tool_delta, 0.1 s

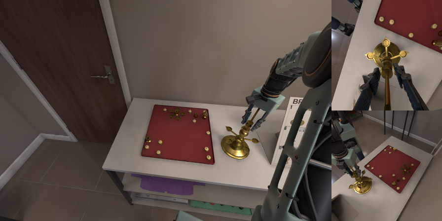R 402 516 438, 0 100 0, -51 0 86, 40. Camera 727, 0 70 71, 100 0 0

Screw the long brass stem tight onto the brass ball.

R500500500500500447500
